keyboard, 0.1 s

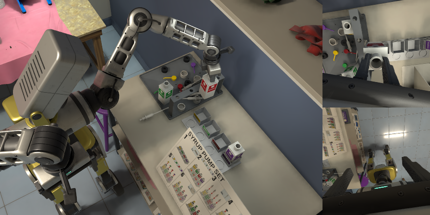R -191 716 233, 0 100 0, -79 0 -62, 110. L 262 1002 803, 17 98 6, 17 3 -98, 26. Base. Camera 1302, 3 84 54, 100 -4 0

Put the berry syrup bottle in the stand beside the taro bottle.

L> d9 f8 s23 x10
